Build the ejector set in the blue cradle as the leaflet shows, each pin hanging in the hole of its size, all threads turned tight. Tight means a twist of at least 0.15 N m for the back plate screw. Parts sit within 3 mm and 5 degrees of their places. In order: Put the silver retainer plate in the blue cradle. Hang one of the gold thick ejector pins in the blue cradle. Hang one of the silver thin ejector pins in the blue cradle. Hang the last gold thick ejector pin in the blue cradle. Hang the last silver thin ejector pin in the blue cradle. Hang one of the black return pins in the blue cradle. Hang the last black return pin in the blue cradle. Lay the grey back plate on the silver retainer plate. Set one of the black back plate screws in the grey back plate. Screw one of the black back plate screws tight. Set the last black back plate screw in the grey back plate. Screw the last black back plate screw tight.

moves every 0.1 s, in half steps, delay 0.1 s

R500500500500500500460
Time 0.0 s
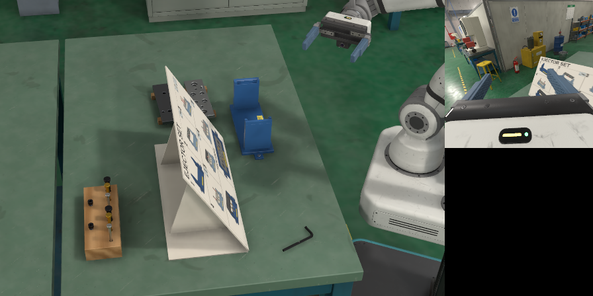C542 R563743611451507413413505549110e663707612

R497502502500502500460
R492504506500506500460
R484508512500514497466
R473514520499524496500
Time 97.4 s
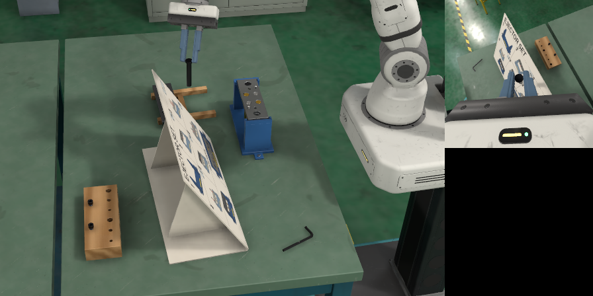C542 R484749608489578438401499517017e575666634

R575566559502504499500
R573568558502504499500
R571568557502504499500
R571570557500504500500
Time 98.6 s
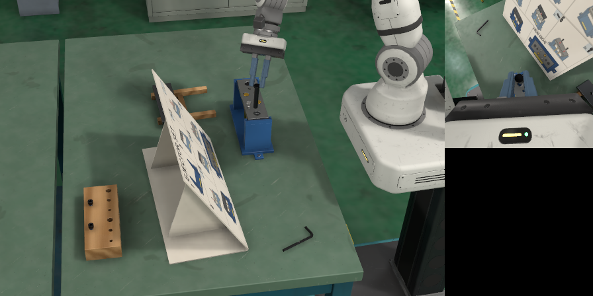C542 R525791641484577439403500525017e578667651

hold
hold
R499506498
R499514498
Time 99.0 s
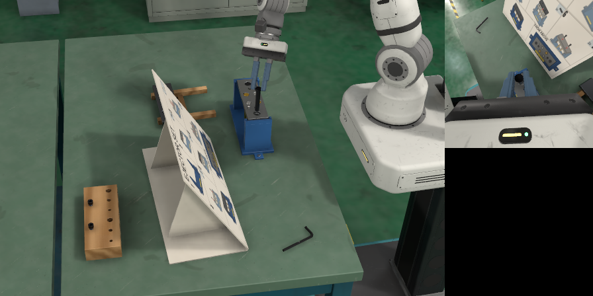C542 R525793641484578439403500526017e576668652

R499518498
R500520500
R500526500
R500534500
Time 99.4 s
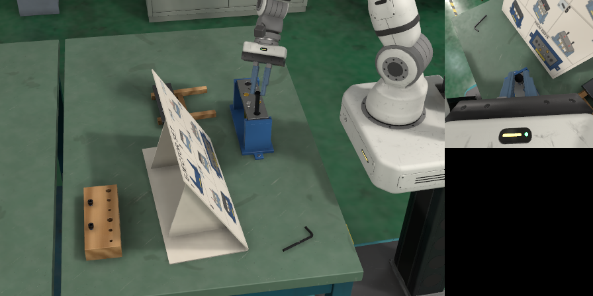C542 R525797641484578439403500525017e573670653

R498548501
R498558501
R498550501
R498536501
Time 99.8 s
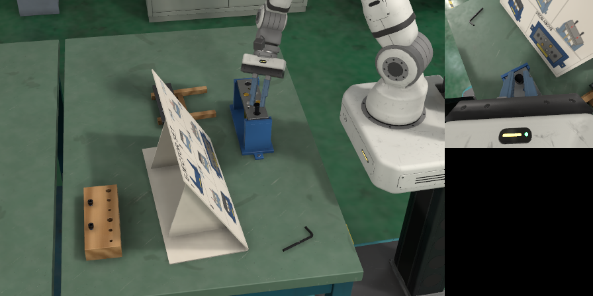C542 R525808641484577439403500526017e566675658

R500518500
hold
hold
hold
R500498500500500500510
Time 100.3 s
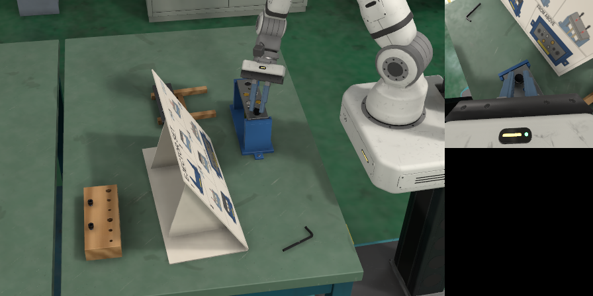C542 R525811641484578439403500526017e562678660

R500500500500500500506
hold
hold
R500498500
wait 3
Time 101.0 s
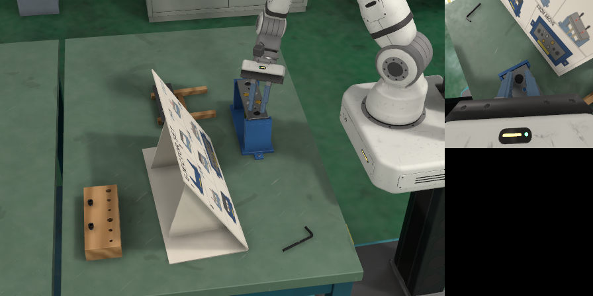C542 R525811641484578439403500526023e562678660

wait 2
R500488500
R498476501501498502500
R495462506506482508500
R487458512512464516500
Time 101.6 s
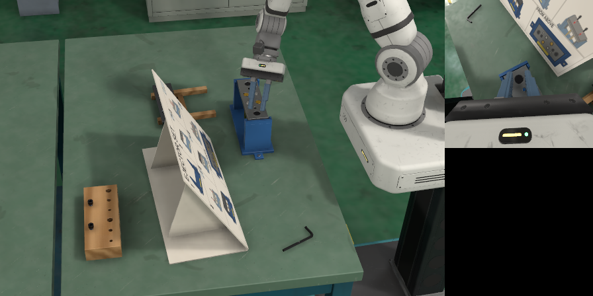C542 R525809641484578439403500525023e564676659

R477472519518446524500
R472490523521434529540
R469502528523428531540
R468508531523428528540
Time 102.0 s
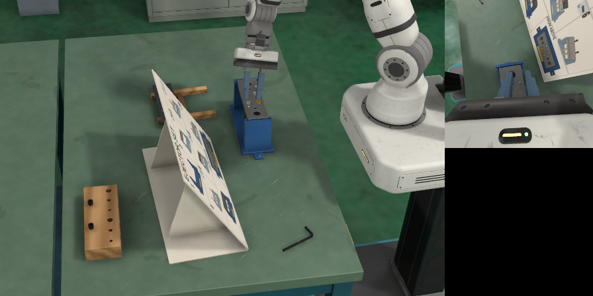C542 R521803644492583444402483489023e566674655

R467510529523426528538
R465510530522426526500
R462508533521426525500
R462508533519426523500
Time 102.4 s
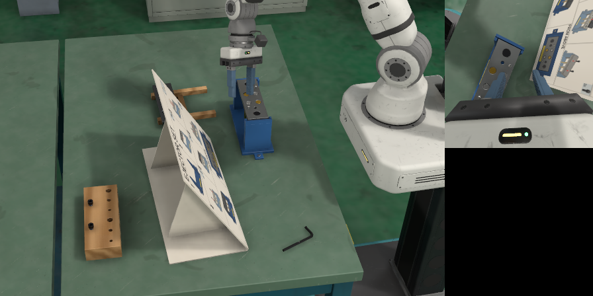C542 R514805651501590457427471438057e562676653

R460508534520424520500
R459506535519424519500
R456504535519424516500
R453504534519424516500
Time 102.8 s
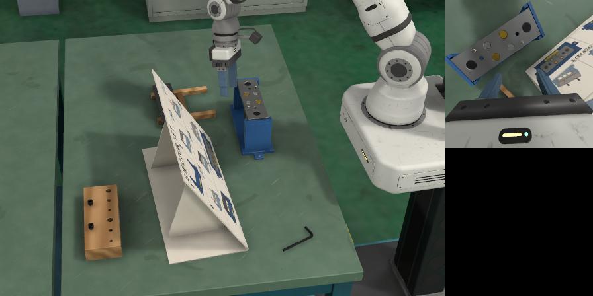C542 R506806658507596472476475406068e557679652

R452502533519424513500
R450502534520424510500
R449500535519424509500
R448500534520426507500
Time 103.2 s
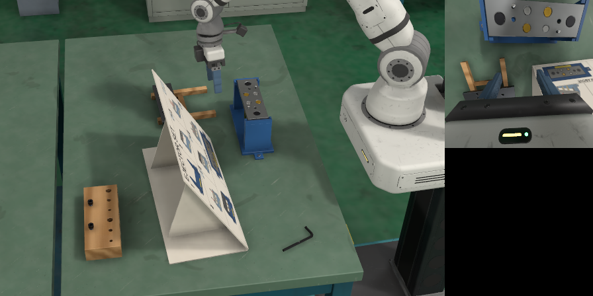C542 R496807665508599490531488406068e552682650

R448498534521426505500
R445496533520424503500
R442496533520424500500
R441494531522426499500
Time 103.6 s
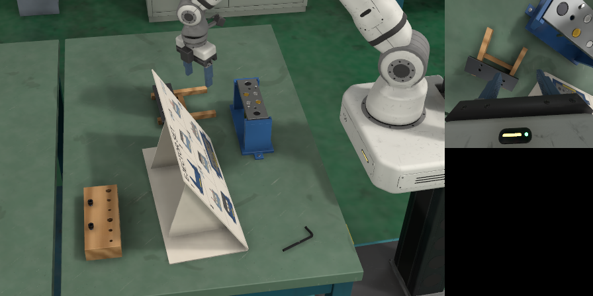C542 R484807672505600508577501436068e548685648

R440494527525426497500
R439498528525426494500
R437520526524428492500
R441544524524436492500
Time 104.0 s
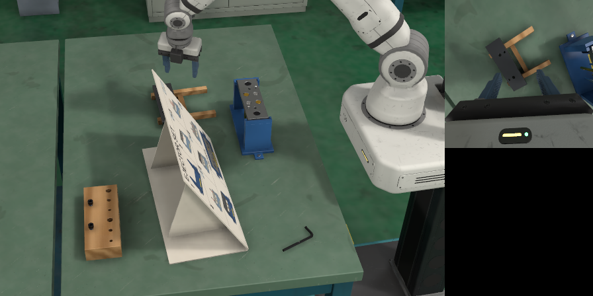C542 R472806678499597526599505485068e542690646

R457568516518454494500
R476576508510474497500
R491562502504488499500
R497540500
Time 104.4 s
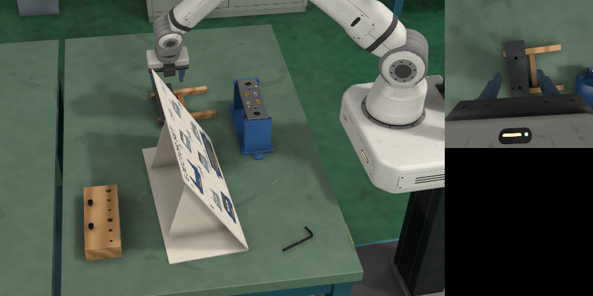C542 R462818681492593536598500521068e534700646

R500518500
hold
hold
hold
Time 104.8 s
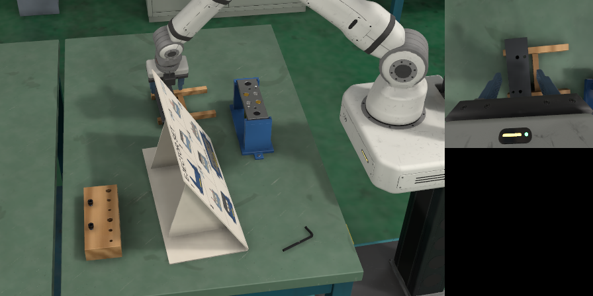C542 R462824681492593537597500522068e532703647

R500508500
R499520498
R499530498
R497534500498498501500
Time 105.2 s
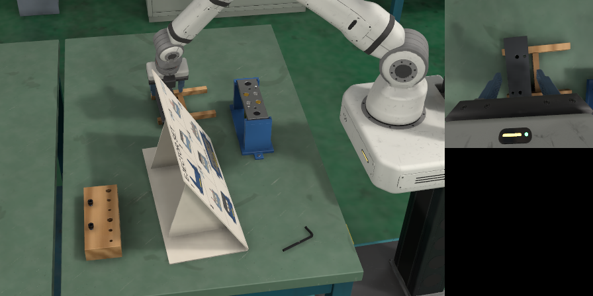C542 R462826681492593537597500522068e531704647

R497536500
R500534500
R500528500
R500524500
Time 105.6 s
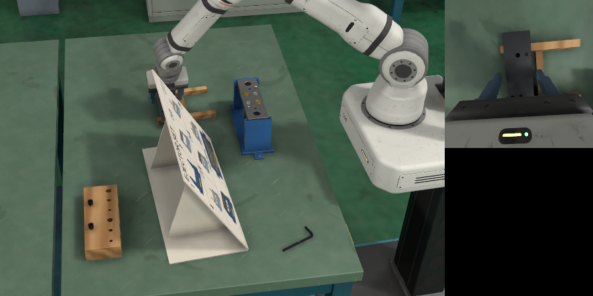C542 R461833681491593536597500523068e528709647

R500514500
hold
hold
R503498500501500502460
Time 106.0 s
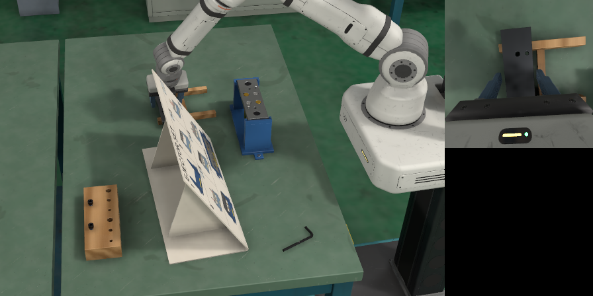C542 R461836681491593536597500523068e527711648

R501498502501500502460
R500500500500500500460
hold
R500500500500500500460
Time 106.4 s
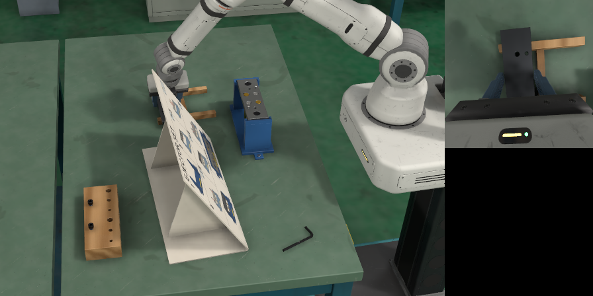C542 R462836681491593536597501523056e527711648

R500500500500500500490
R500500500500500500490
R500500500500500500490
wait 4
R500488500
R500474500
R500446500
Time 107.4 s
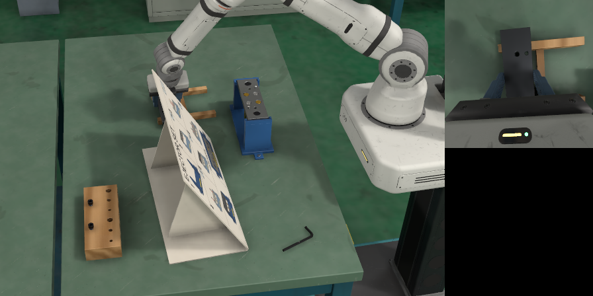C542 R462836681491593536597500523056e527711648

R502420499
R506394495
R516386491
R537392486500502500500
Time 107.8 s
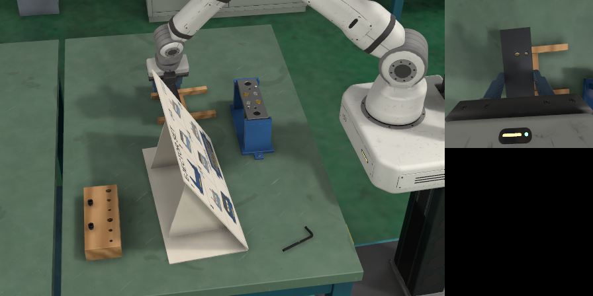C542 R462819681491593536597501523056e532702646

R561410478
R582436470502504499500
R596460462503506500500
R602480460
